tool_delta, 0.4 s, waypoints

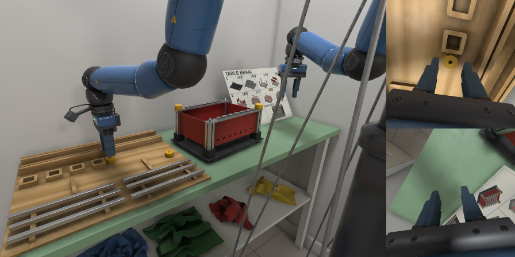R 403 177 883, 0 100 0, -99 0 13, 38. L -275 305 617, 0 100 0, -55 0 83, 42. Base. Camera 362, 0 35 94, 100 0 0

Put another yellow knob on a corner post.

R500500500 L498500530 B500500500
